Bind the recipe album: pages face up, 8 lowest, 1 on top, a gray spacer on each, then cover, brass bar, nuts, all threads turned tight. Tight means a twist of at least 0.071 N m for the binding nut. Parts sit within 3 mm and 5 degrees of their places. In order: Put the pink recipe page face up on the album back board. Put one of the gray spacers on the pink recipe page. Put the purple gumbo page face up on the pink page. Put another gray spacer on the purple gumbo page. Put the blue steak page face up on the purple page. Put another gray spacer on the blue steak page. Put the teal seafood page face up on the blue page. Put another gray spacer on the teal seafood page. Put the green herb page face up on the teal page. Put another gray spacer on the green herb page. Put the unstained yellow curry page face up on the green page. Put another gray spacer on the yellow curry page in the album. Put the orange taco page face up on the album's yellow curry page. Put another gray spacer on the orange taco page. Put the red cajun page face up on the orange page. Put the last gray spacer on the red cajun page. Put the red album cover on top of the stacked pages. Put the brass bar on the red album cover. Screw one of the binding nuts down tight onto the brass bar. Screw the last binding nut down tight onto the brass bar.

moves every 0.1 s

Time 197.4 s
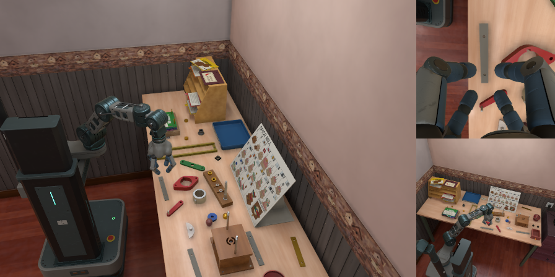C538 R452763533500600500589500453044t500468658i531500657m500531657r469500657e391709572

hold
hold
hold
hold
hold
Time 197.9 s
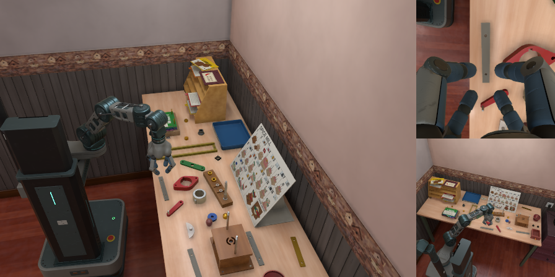C538 R451763533500600500588500453044t500468658i531500657m500531657r469500657e391709571

R500508500500499500500
R501516499e499498499
R501526498e499498500
R500533496
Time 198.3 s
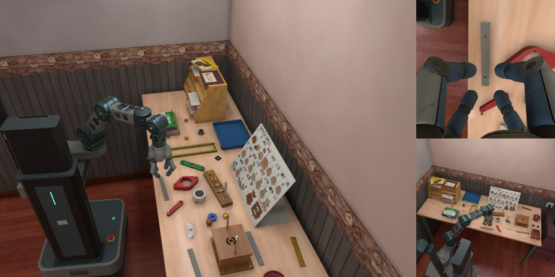C538 R452769532500600500589500454044t500468658i531500657m500531657r469500657e391709571

R501537497
R501537497500499500500
R501534498
R500528498
